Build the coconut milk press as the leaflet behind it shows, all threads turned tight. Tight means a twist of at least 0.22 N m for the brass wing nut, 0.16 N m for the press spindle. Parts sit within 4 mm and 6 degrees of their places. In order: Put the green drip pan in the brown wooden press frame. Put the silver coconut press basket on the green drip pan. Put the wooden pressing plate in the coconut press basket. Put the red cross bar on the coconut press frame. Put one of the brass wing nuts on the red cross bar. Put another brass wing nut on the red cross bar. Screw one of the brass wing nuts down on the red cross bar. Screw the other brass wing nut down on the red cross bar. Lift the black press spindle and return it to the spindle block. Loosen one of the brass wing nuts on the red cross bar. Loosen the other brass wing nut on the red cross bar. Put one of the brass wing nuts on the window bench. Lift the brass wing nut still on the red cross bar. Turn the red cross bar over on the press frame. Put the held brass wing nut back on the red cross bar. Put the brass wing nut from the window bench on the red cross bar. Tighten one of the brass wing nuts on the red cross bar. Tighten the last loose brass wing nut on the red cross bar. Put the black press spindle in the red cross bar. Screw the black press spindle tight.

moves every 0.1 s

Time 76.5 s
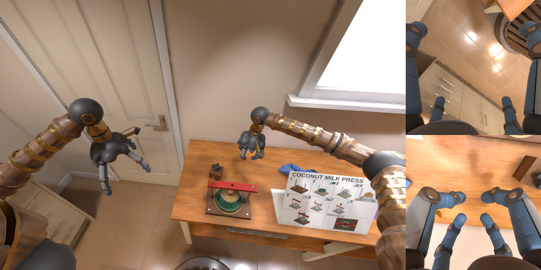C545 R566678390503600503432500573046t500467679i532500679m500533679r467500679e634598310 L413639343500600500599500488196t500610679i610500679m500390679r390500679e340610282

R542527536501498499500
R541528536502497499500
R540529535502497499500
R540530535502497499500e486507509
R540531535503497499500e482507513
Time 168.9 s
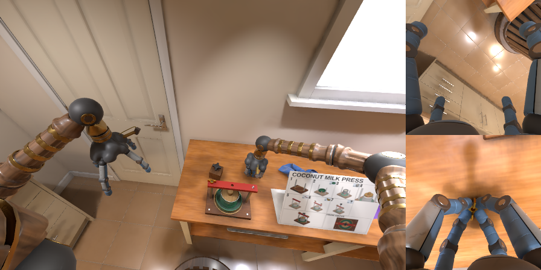C545 R576718382500600500451500587012t500484678i516500679m501515679r484499679e635598310 L413639343500600500599500488196t500610679i610500679m500390679r390500679e340611282

Rt500504498i494498496m498493496r507502496
R501499499t500501499i499500499m500499499r501500499
R501498499t500499500i501500500m500501500r499500500
R501497499t500499500i501500500m500501500r499500500
R500494499t500498500i502500500m500502500r498500500
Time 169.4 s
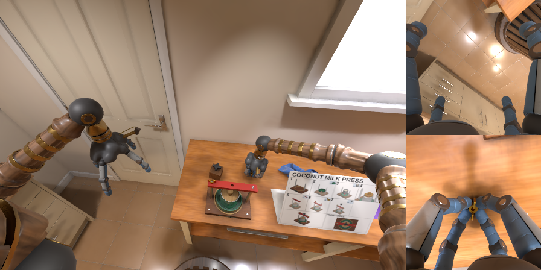C545 R576717381500600500451500587016t500482679i518500679m501517680r482499680e635598309 L413639343500600500599500488196t500610679i610500679m500390679r390500679e340611282

R500489499t500498499i502500499m500502499r498500499
R500483498500501500500t500493499i507500499m500509499r492501499e501490503
R498478497500503500500t500488500i512500500m500513500r487501500e502486503
R494473495500507500500t500483500i517500500m499517500r483501500
R486466491500512500500t500486501i515500501m499515501r485501501
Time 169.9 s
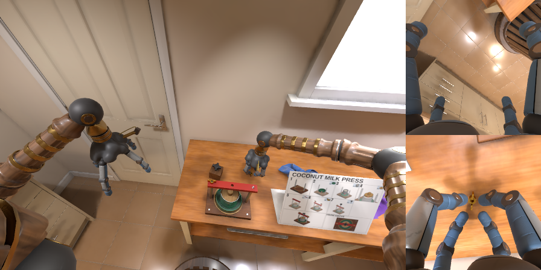C545 R574707381500600501456500590040t500470678i528500678m501529679r471500679e637592309 L413639343500600500599500488196t500610679i610500679m500390679r390500679e340611282

R479461486500517500500
R473456483500522501500m500505500r495500500e501482504
R468454480499524501500e499480506
R467453479499523500500e496482508
R466453478499523500500e494484509
